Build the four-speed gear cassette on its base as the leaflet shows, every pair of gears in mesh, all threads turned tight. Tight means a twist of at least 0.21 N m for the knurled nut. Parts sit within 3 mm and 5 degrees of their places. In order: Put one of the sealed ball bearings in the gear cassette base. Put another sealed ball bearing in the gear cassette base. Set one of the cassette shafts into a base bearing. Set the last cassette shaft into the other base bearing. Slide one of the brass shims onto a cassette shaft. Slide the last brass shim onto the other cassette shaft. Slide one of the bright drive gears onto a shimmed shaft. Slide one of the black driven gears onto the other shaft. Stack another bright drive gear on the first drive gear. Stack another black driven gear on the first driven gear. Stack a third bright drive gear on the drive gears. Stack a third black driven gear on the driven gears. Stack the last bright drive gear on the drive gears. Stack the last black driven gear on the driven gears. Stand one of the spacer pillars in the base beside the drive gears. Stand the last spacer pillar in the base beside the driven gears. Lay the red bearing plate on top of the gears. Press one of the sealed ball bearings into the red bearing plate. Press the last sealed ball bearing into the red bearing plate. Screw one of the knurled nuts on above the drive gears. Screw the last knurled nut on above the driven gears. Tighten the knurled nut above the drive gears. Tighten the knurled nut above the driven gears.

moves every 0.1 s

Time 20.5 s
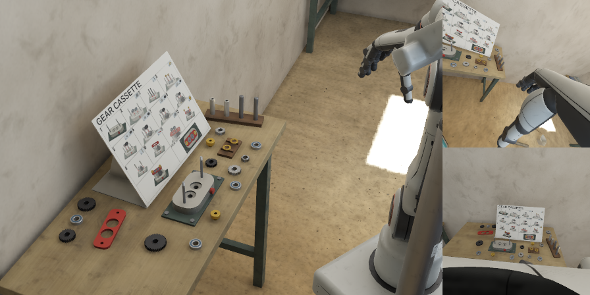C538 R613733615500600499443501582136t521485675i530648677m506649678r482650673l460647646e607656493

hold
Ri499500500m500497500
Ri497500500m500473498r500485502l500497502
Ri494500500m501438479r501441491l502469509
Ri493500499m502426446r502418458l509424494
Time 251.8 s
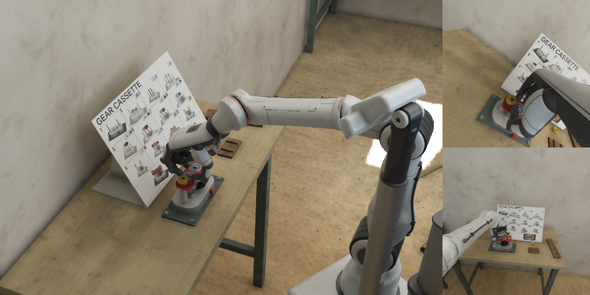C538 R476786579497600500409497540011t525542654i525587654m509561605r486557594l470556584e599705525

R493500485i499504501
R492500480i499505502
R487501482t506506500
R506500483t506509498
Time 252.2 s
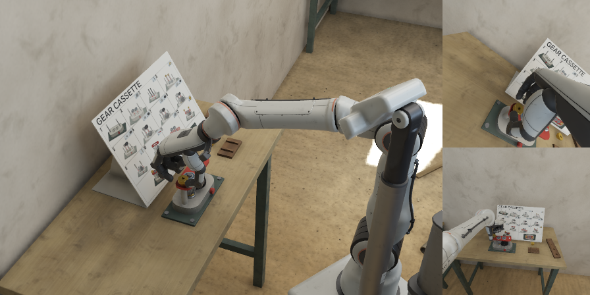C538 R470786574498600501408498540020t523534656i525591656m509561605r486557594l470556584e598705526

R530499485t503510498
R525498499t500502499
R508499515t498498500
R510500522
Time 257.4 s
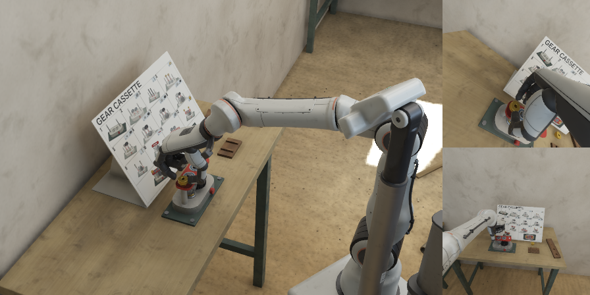C538 R472786576498600501408498539017t518536656i525587655m509561605r486557594l470556584e598705525

R496499489t508509497
R512499496t506512496
R517499504t502507498
R511499509t499501500
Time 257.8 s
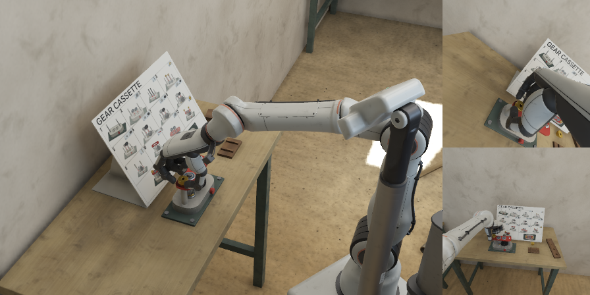C538 R473786572497600501408497540011t527545653i524592656m509561605r486557594l470556584e602706524

R504499507t497497501
R502499503
hold
hold
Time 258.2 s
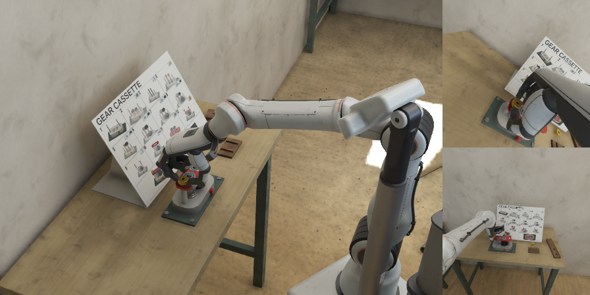C538 R474786574497600501408497540014t524542654i524592656m509561605r486557594l470556584e602706524

Rt500499500
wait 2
R501499500t500497500i500503500
R501498500
hold
R501497500
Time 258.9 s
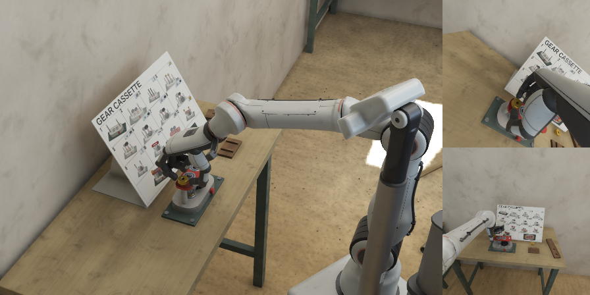C538 R474785574497600501408497540018t524539654i524595656m509561605r486557594l470556584e602706524

R501493500
R501487502500501500500
R503480510500506500500
R506478520500512500500
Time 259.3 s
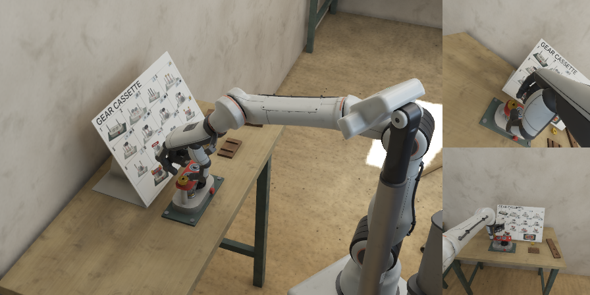C538 R474780576498600501410497543018t524539654i524595656m509561605r486557594l470556584e602706524

R509483532500515500500
R511490542500517500500
R511497546500518500500
R511501547500518499500
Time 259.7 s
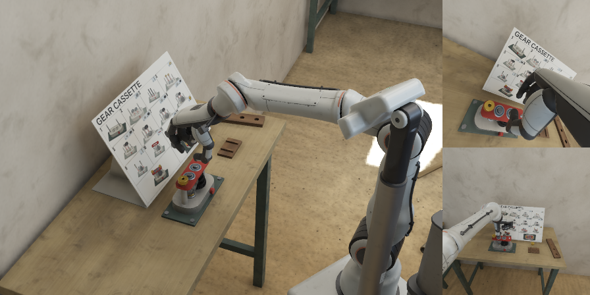C538 R478775590497600501421497562018t524539654i524595656m509561605r486557594l470556584e600705525

R512506548500519499500
R511508547501518499500
R512510547501518499500
R511512545501518500500
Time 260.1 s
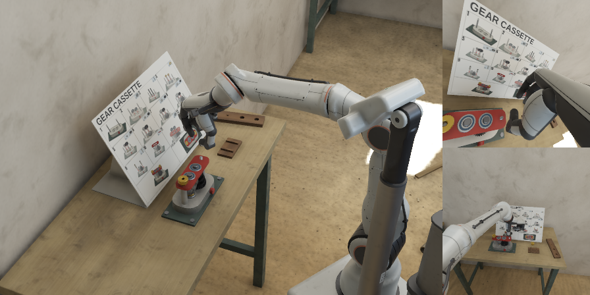C538 R484778613498600500444499583018t524539654i524595656m509561605r486557594l470556584e592706530

R511515545501519500500
R511517544501519499500
R511520543502519499500
R510524541502518499500
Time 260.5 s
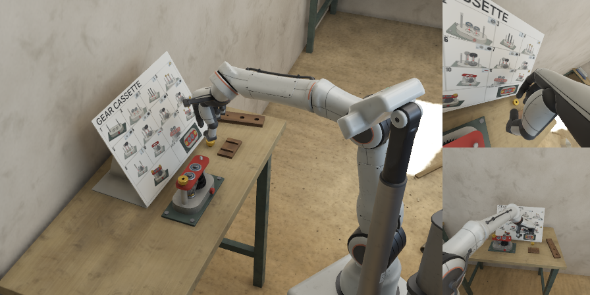C538 R488786632499600501470499595018t524539654i524595656m509561605r486557594l470556584e584707537

R510528538501518499500
R508531534501518500500
R507534526501517500500
R505535517501515499500
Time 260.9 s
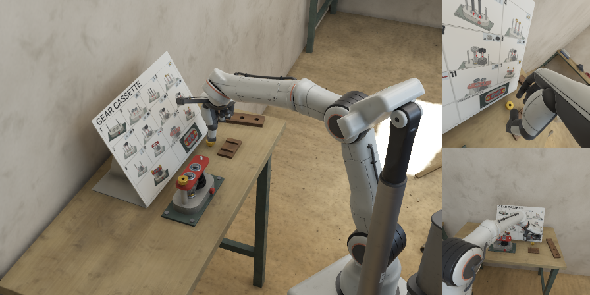C538 R492799647499600501496499600018t524539654i524595656m509561605r486557594l470556584e574711547

R503527508501510499500
R501517502501505500500
R501508499
hold
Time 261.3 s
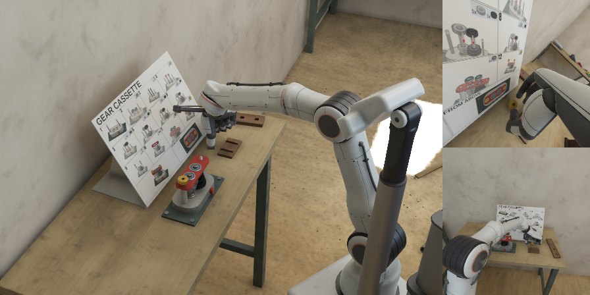C538 R492807650500600501506499600018t524539654i524595656m509561605r486557594l470556584e570714550

hold
hold
hold
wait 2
R500503500
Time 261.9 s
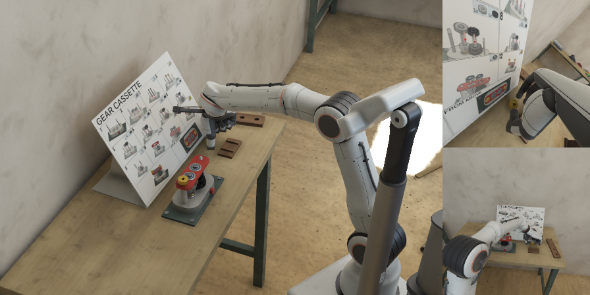C538 R492808650500600501506499600018t524539654i524595656m509561605r486557594l470556584e570714550

R500507501
R500509501
R500508501
R500504501
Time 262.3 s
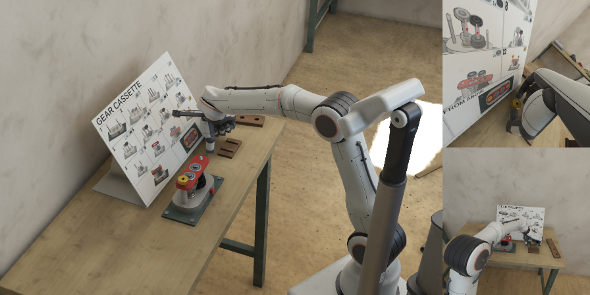C538 R492812650500600501506499600018t524539654i524595656m509561605r486557594l470556584e569714551

hold
hold
R501499499
Rt500505500i500497500
Rt500507500i500495500
